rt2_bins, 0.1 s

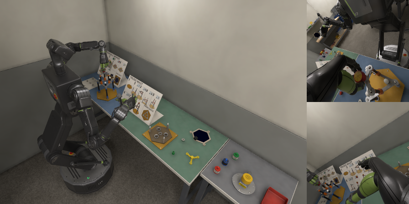R 277 -381 377, 23 92 -31, 97 -25 0, 96, tips 15 -12 123, 21 106 124, 4 106 125, -13 107 122, -28 104 102. L 441 194 298, 1 0 -100, 53 85 0, 29, tips 16 -24 124, 24 -68 126, 6 -68 125, -10 -43 56, -22 -42 51. Base. Camera -284 -1211 1141, 55 55 -63, 73 -68 4

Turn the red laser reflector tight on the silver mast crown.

0 128 128 128 128 128 128 0 128 128 128 128 128 128 128 128 128 128 128 128 128 128 128 128 128 128 129 128 90 218 128 128 128 128 128 128 128 128 128 128 128 128 128 128 128 128 128 128
